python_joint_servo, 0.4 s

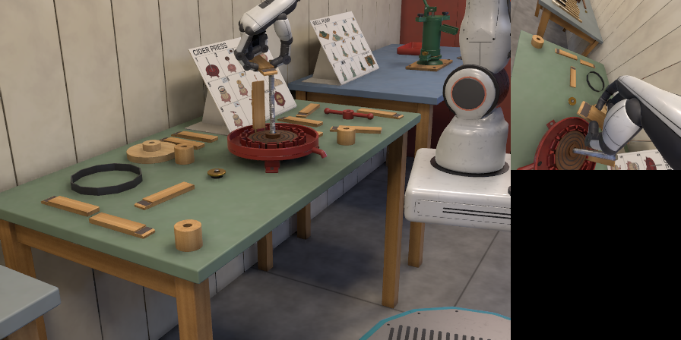R joints 15 -6 113 16 56 -86, 566 -47 1023, 8 -15 -99, 80 60 -3, 16, tips 24 41 154, 25 92 156, 9 64 89, -14 60 80, -31 60 73. Torso joints 420. Base. Camera 92 1375 1302, 32 -88 -34, -95 -32 -3
arm.servo_j([0.267, -0.105, 1.964, 0.274, 0.981, -1.507])
arm.gripper.move(0.016)
arm.move_thumb(0.024, 0.041, 0.154)
arm.move_index(0.025, 0.092, 0.156)
arm.move_middle(0.009, 0.064, 0.089)
arm.move_ring(-0.014, 0.060, 0.080)
arm.move_little(-0.031, 0.060, 0.073)
torso.move(0.420)
base.move(0.000, 0.000, 0.000)

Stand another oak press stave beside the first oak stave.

arm.servo_j([0.417, -0.080, 1.866, 0.203, 0.941, -1.177])
arm.gripper.move(0.001)
arm.move_thumb(0.026, 0.055, 0.149)
arm.move_index(0.027, 0.077, 0.150)
arm.move_ring(-0.015, 0.060, 0.079)
arm.move_little(-0.030, 0.059, 0.073)
